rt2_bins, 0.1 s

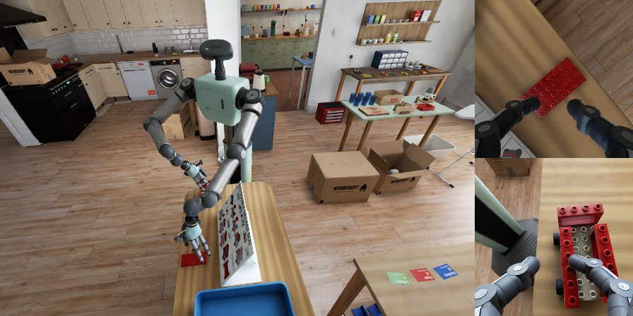R 356 35 935, -45 46 -77, 75 66 -4, 31, tips 0 -25 145, 23 101 131, 0 24 147, -23 101 131. L 776 257 929, 25 -4 -97, -14 -99 0, 29, tips 0 24 144, 23 -103 129, 0 -23 146, -23 -103 129. Base. Camera 1130 754 1883, -68 -41 -61, -50 86 -3

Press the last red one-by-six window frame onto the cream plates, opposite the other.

0 128 127 126 128 128 128 195 128 128 128 128 128 128 128 128 128 128 128 128 128 128 128 128 128 128 197 128 128 128 128 128 128 128 128 128 128 128 128 128 128 128
